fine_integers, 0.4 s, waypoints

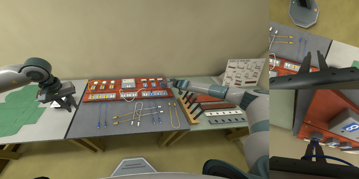R 789 -348 74, 77 27 -57, -34 94 -1, 11. L 433 322 241, 0 0 -100, -42 91 0, 26. Base. Camera 134 -6 686, 69 -5 -73, -8 -100 0
78854,-34757,7450,-3799,21547,1828,1064,43339,32182,24123,-6757,30680,25,2565,0,0,0

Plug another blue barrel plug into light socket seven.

78615,-34742,7321,-3838,21751,1842,41,43332,32142,24199,-6754,30675,19,2565,-5,-13,-1
